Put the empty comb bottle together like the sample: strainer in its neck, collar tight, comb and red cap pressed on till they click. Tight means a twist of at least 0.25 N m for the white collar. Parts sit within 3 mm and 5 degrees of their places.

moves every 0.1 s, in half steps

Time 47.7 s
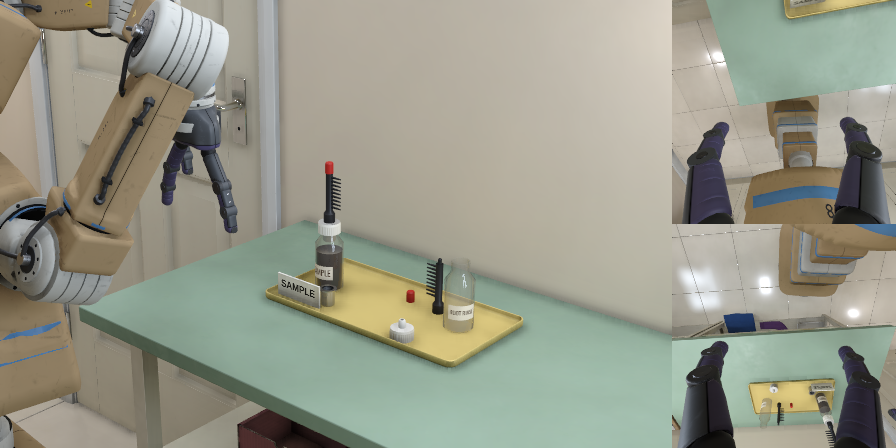C520 R455629618500600500432500574126t500426646i500574647e457562562 L431632688500600500568500426126t500575646i500426647e375572674

R496498501 L496498499
hold
Le489492505
L496498501e479484509
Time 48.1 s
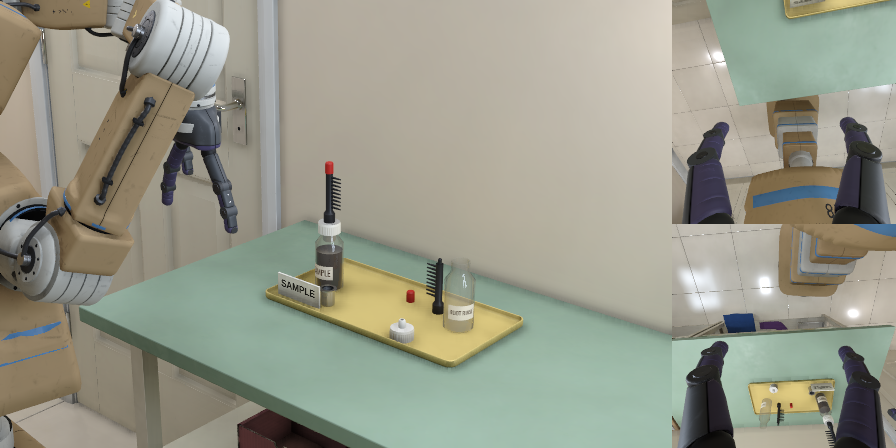C520 R455629618500600500432500574126t500426646i500574647e457562562 L431632688499600500568500426126t500575646i500426647e374571674

R496496499 Le479484507
hold
hold
hold
B500500501
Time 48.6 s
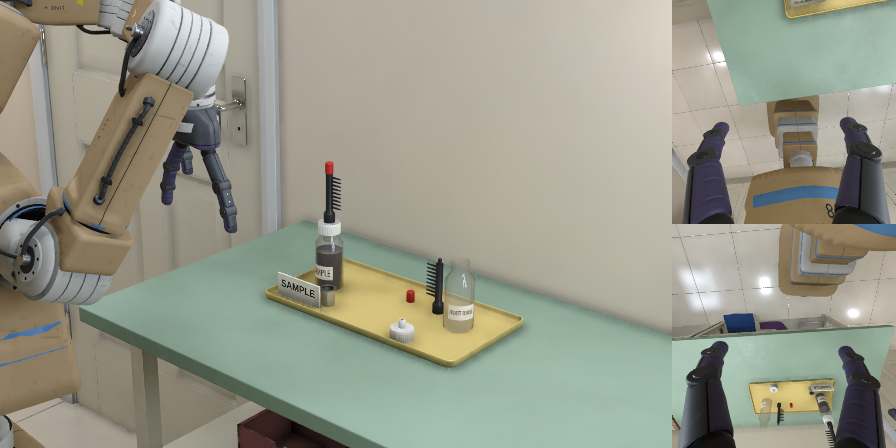C520 R455629618500600500432500574126t500426646i500574647e457562562 L431632688500600500568500426126t500575646i500426647e371569674

B502496507
B506489520
B510481534
B513473548
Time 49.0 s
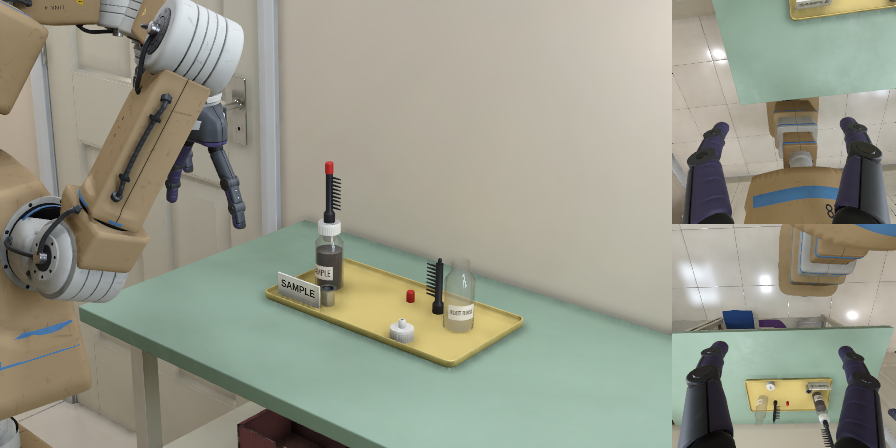C520 R458629621500600500428500570126t500426646i500574647e464562565 L430632690500600500572500430126t500575646i500426647e372569673

B517467558
B520463566
B522460573
B522459575
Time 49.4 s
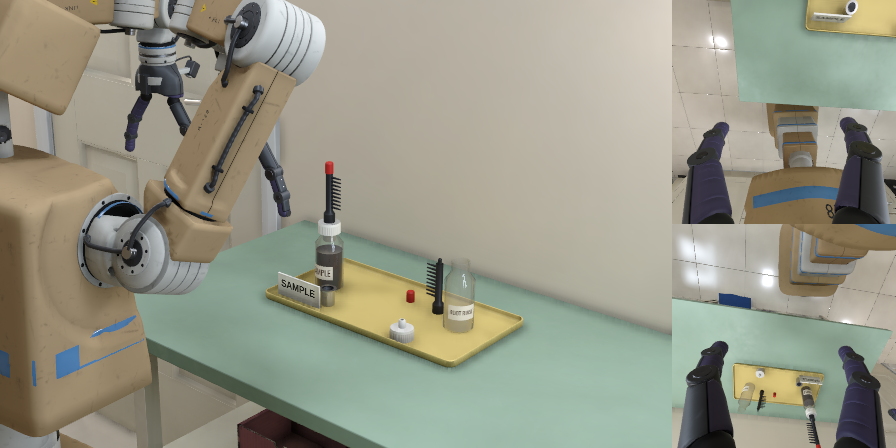C520 R471629633500600500417500555126t500426646i500574647e486562579 L431632695500600500583500445126t500575646i500426647e376569667

B523459576
B522460572
B519464565
B515470554
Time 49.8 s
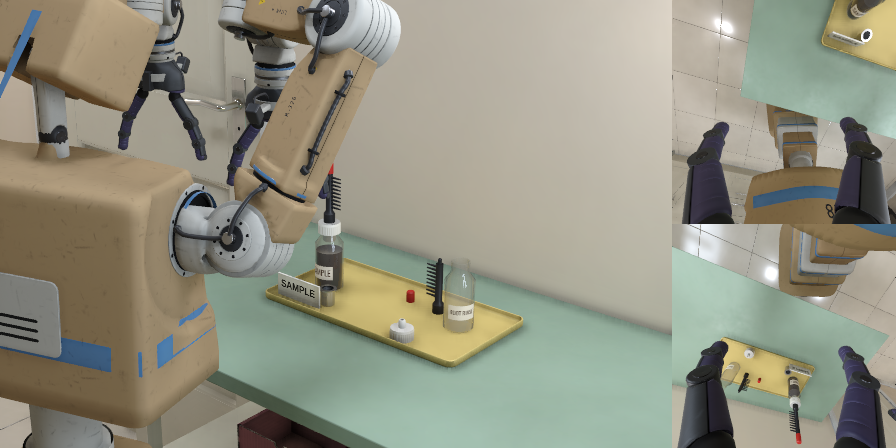C520 R480629647500600500408500539126t500426646i500574647e508562599 L430632700500600500592500462126t500575646i500426647e381569662

B512476542
B509483530
B504492515
hold
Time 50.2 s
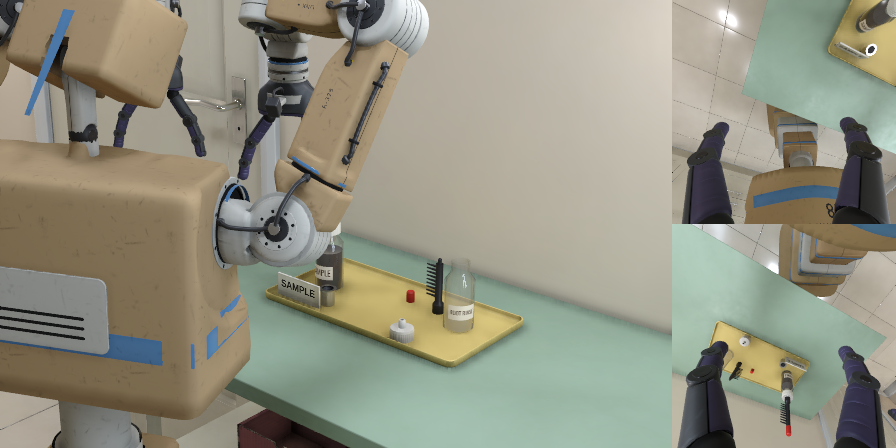C520 R485629656500600500404500528126t500426646i500574647e516562609 L428632703500600500596500472126t500575646i500426647e383569660

hold
hold
hold
hold
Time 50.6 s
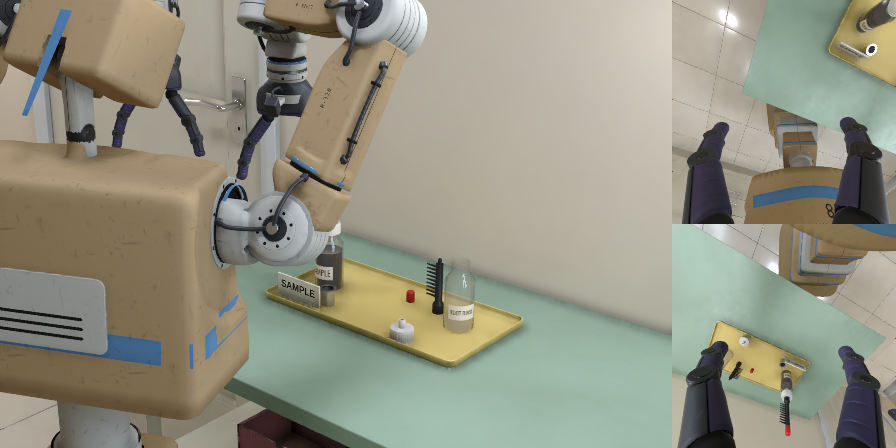C520 R484629655500600500404500528126t500426646i500574647e516562609 L428632703500600500596500472126t500575646i500426647e384569660

hold
hold
R520500508502496500500t500508500i500492500e498496492 L508520490501490494500t500492500i500508500
R548504520504492499500t500512500i500488500e503498487 L525544482499480488500t500488500i500512500
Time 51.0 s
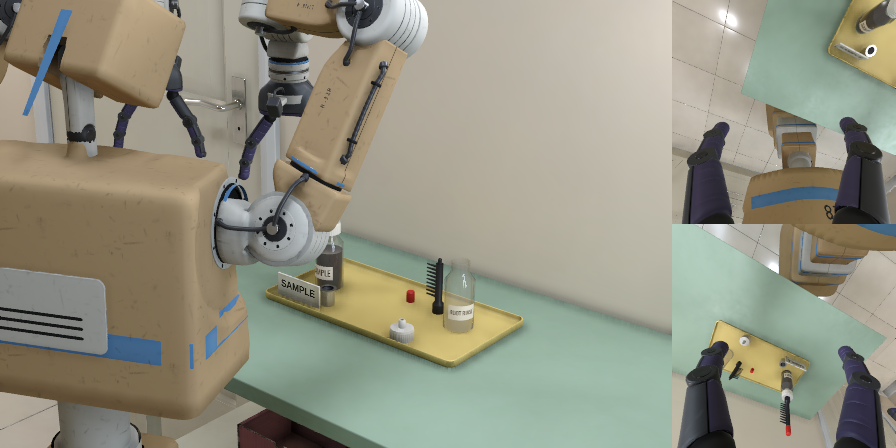C520 R486629656500600500404500527126t500428646i500572647e516562608 L429633702501600500597499475126t500573646i500428647e382569662

R573514533506488499500t500511500i500489500e517508494 L542564476498466480500t500489500i500511500
R591526541508484498500t500508499i500490499e532518505 L555576471498452472500t500491500i500511500
R598538543510478498500t500506500i500489500e546528512 L565574471494444464500t500494500i500511500
R600546545512474497500t500505500i500489500 L575570469489438459500t500495500i500511500
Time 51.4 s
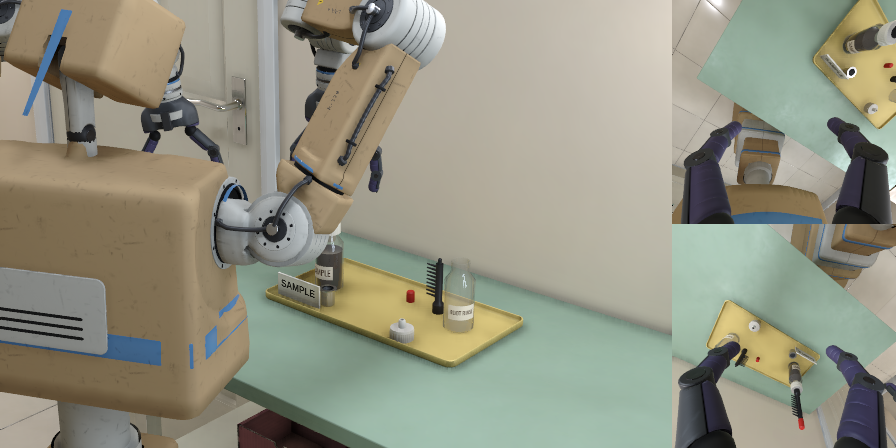C520 R505635664500600505401499515099t500441646i500556647e523565607 L440649697519598500598481507099t500559646i500443647e373578678

R598552541512474497500t500506500i500488500 L577562468482434459500t500495500i500511500
R595556540514474497500t500507500i500489500 L573552469478436458500t500493500i500511500
R596562542514474497500t500508500i500489500e559558517 L571546469474438457500t500492500i500504500
R596566542514476497500t500508500i500488500e558566522 L569542470468440458500t500492500i500504500
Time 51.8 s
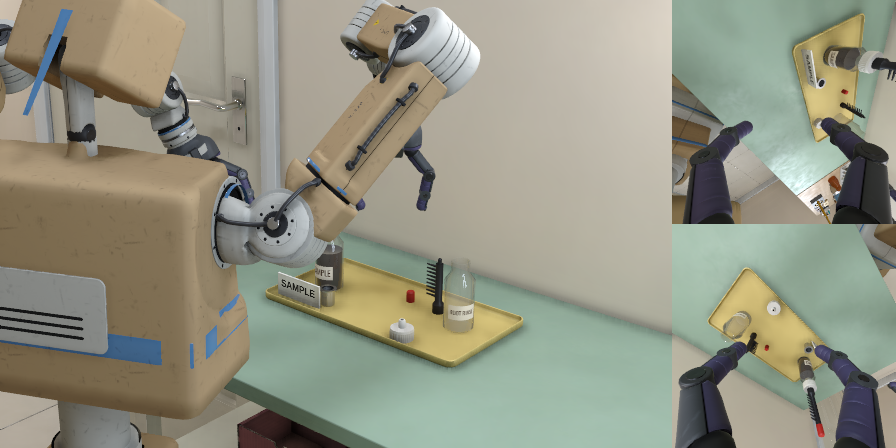C520 R526647674498599513400499496077t500449646i500543647e534575609 L457661691546589502575460553079t500551646i500455647e370594691

R593566540512478497500t500508500i500488500e550568523 L566536473464444459500t500492500i500503500e497578533
R591568541512480499500t500508500i500495500e543568525 L563534471462444457500t500502500i500505500
R584564536510484500500t500508500i500495500e531560528 L558530468457448456500t500493499i500519497
R575556532508488498500t500511500i500496500e520552532 L554532467453452457500t500498500i500501500
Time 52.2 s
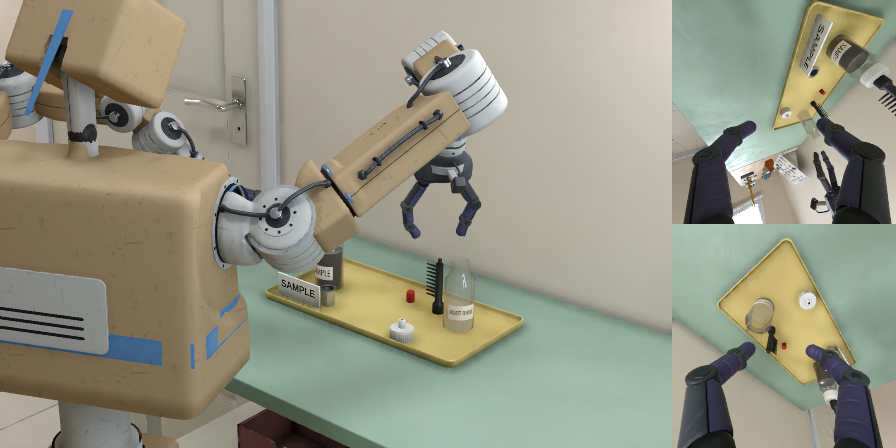C520 R543661681495598518402499482059t500458646i500534647e543588614 L470667686566575502540462584071t500547647i500459647e371611697

R553540525t500502500i500495499e511542530 L551538464449456458500t500497500
R532526515t500510498i500482495e505530523 L548546460449460458500t500499500
R516512507t500504499i500495499 L538560459457470465500t500499500i500496500
R507502505t500514497i500485496 L524570460469480474500
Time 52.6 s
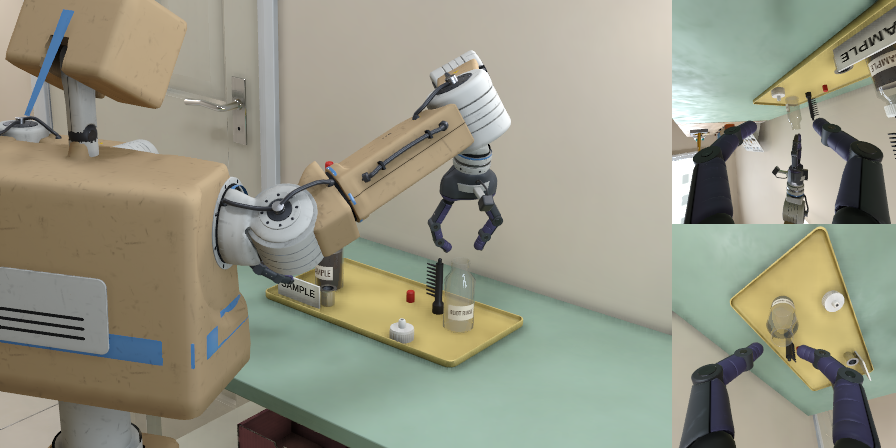C520 R554669686495598520402500478035t500469645i500521644e545594618 L483677678585552502502493600066t500542646i500459647e371635697

R502500502t500500501i500509502 L511560469484490485500
Ri500509502 L505542478
Rt500495502 L501522487500500498500
L498512492
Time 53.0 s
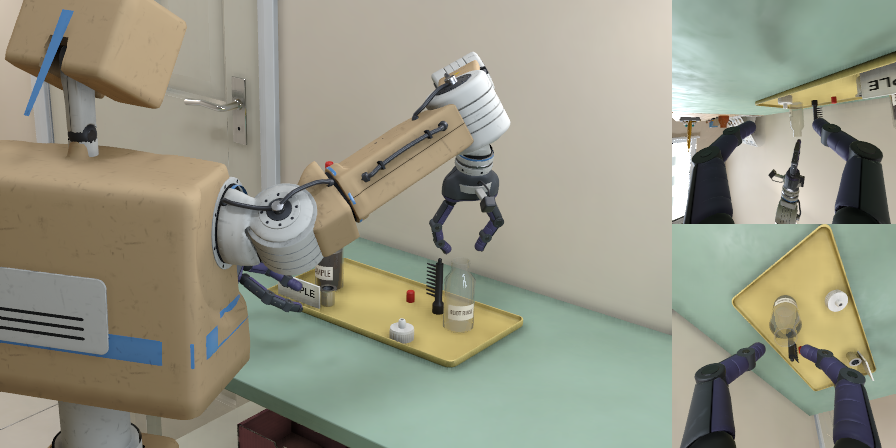C520 R555669686496598521402500478042t500470646i500528646e545595618 L485687673588547503497500600066t500542646i500459647e371648695

hold
hold
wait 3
R495494497 L497496497
R495492495 L495494497
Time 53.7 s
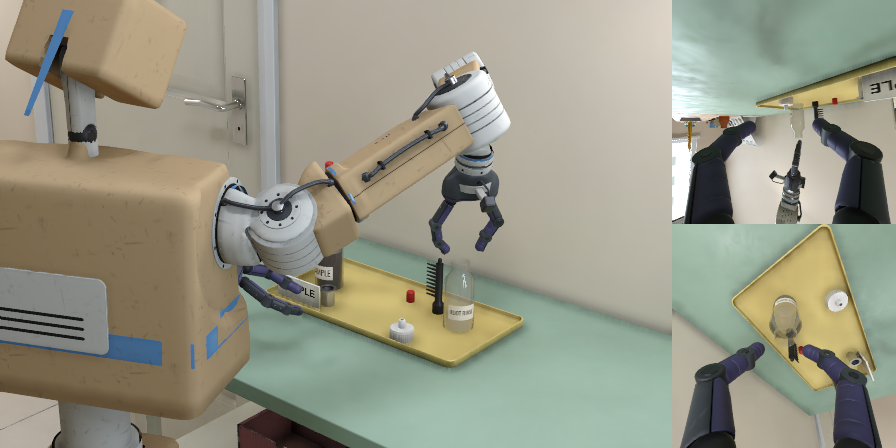C520 R555669686496598521402500479044t500469646i500529646e545595618 L485688673588547503497500600067t500542646i500459647e371648694

hold
L498496498
hold
hold
R496512499
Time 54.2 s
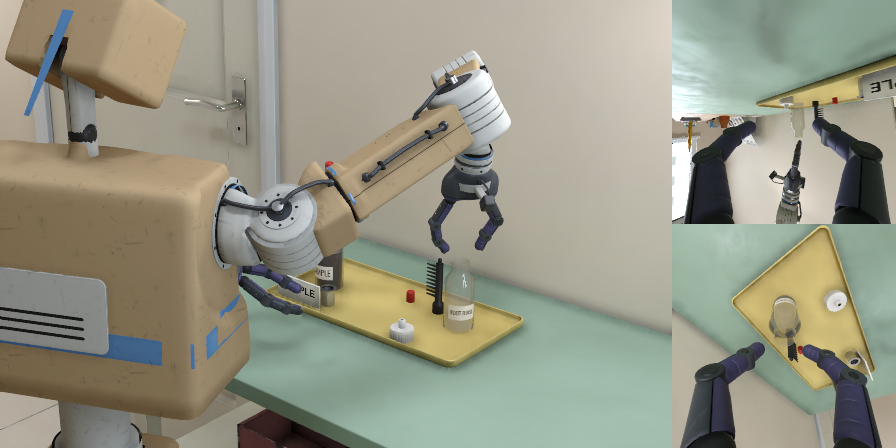C520 R555669686496598521402500479044t500469646i500529646e545594618 L485688673588547503497500600067t500542646i500459647e371648695

R494526499
R495532497e510528508
R497526497e510528508
R497520497e506518507
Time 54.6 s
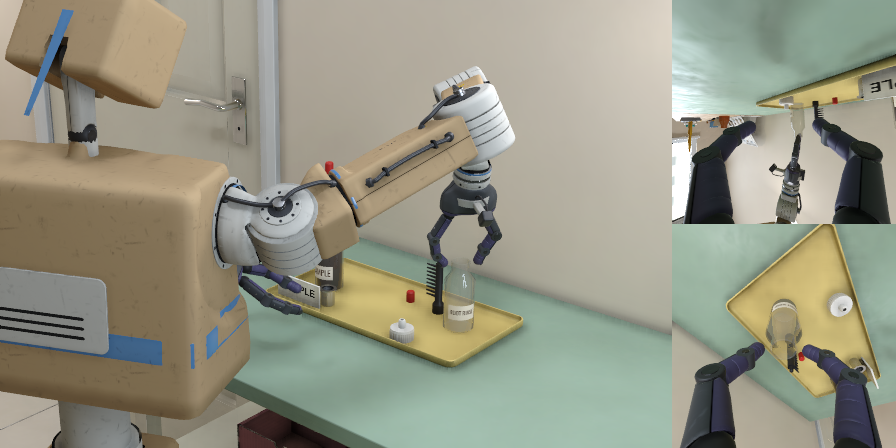C520 R554676686496598520402500479044t500469646i500529646e547599618 L485688673588547503497500600067t500542646i500459647e371648695

R496512499
R498506498
R498500498
hold
hold
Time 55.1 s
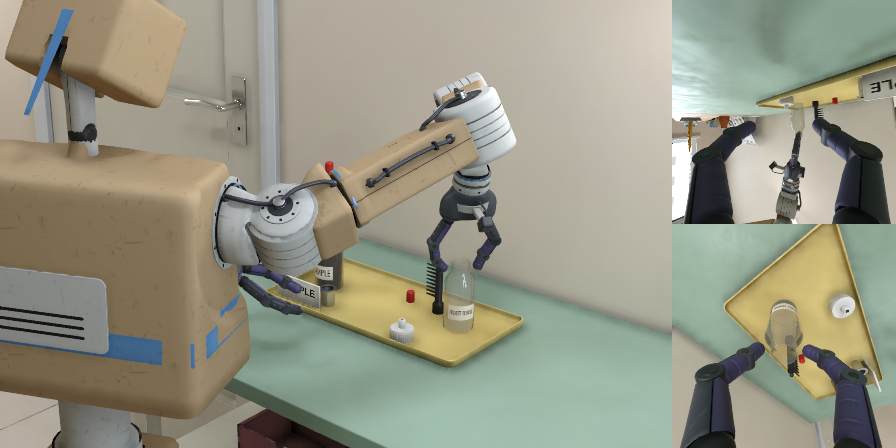C520 R554678686496598521402500479044t500469646i500529646e548600618 L485688673588547503497500600067t500542646i500459647e371648694

hold
R500496498t500506500i500496500
hold
Rt500506499i500496500
R498498498t500506499i500496500
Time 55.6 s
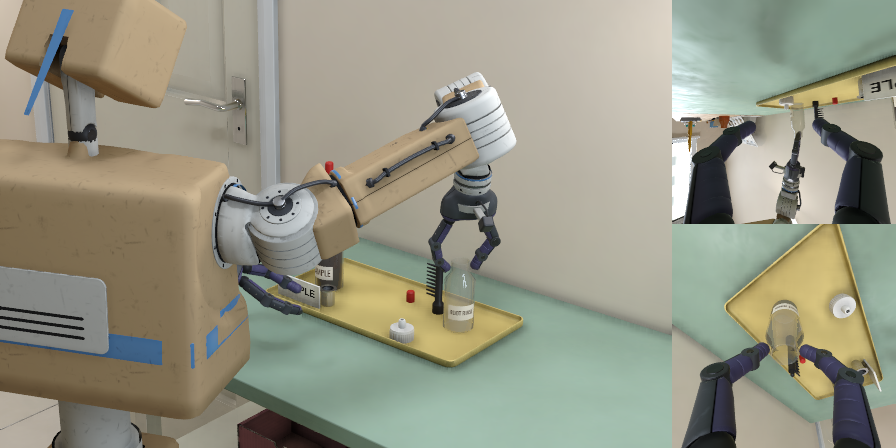C520 R554678686496598521402500478034t500475646i500526646e548600618 L485688673588547503497500600067t500542646i500459647e371648694

Rt500505500i500496500
Rt500504500i500496500
Rt500501499i500497499
R497492497t500507497i500488496
R495476497t500513495i500479492
